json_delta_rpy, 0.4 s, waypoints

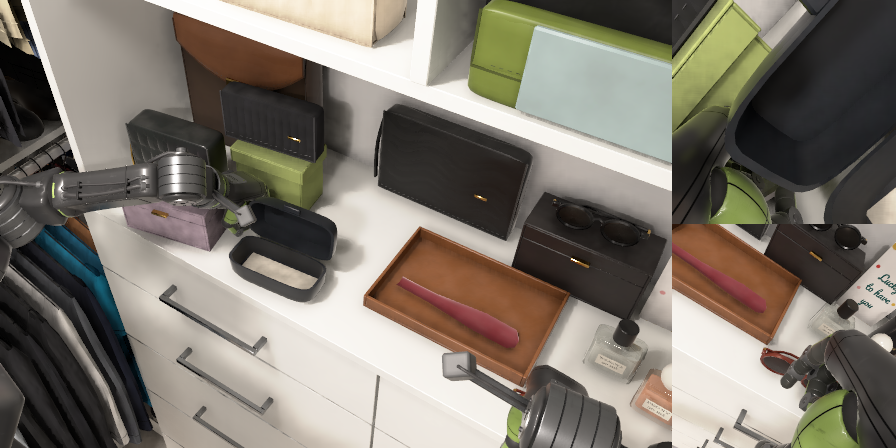R 412 -461 120, -3 14 -99, 100 1 -3, 33, tips 15 14 124, 15 80 126, 6 44 74, -10 40 66, -21 39 59. L 594 75 -4, 8 6 -99, -99 6 -8, 0, tips 18 -36 105, 19 -54 107, 6 -44 64, -10 -41 58, -21 -41 53. Camera -7 -484 803, 60 38 -70, 55 -84 1

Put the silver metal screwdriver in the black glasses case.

{"right": {"position": {"x": 0.4, "y": 0.2, "z": -0.1}, "thumb": {"thumb_x": -0.1, "thumb_y": -0.6, "thumb_z": -0.1}, "index": {"index_x": 0.1, "index_y": 0.7, "index_z": 0.0}, "middle": {"middle_x": 0.0, "middle_y": 0.0, "middle_z": 0.1}, "ring": {"ring_x": -0.1, "ring_y": 0.4, "ring_z": -0.4}, "little": {"little_x": 0.3, "little_y": 0.0, "little_z": 0.0}}, "left": {"position": {"x": -1.9, "y": 4.4, "z": 6.5}, "rotation": {"roll": 1.4, "pitch": -1.8, "yaw": 1.1}, "thumb": {"thumb_x": 0.0, "thumb_y": -5.0, "thumb_z": -2.0}, "index": {"index_x": 1.0, "index_y": 5.5, "index_z": -2.9}, "middle": {"middle_x": 0.0, "middle_y": -0.1, "middle_z": -0.2}, "ring": {"ring_x": -0.4, "ring_y": -1.5, "ring_z": -1.5}, "little": {"little_x": -0.1, "little_y": -1.2, "little_z": -1.2}}}
